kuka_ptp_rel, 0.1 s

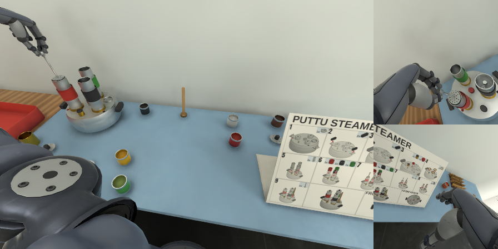R joints 98 88 -72 119 -96 81 -149, 451 -400 265, 0 0 -100, 100 0 0, 96, tips 15 -12 123, 21 106 124, 4 106 125, -13 107 122, -28 104 102. L joints 63 104 -28 58 86 -87 -14, 279 793 345, 1 0 -100, -86 -51 -1, 4, tips 15 -37 124, 24 -58 125, 7 -52 125, -10 -42 57, -22 -41 52. Torso joints 626. Base. Head 35 45. Camera 117 47 539, 58 40 -71, 57 -82 0

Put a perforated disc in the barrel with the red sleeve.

L: PTP_REL {A1 0.34, A2 0.02, A3 -0.79, A4 -0.07, A5 0.23, A6 0.40, A7 -0.12}
L: GRIP(0.0)
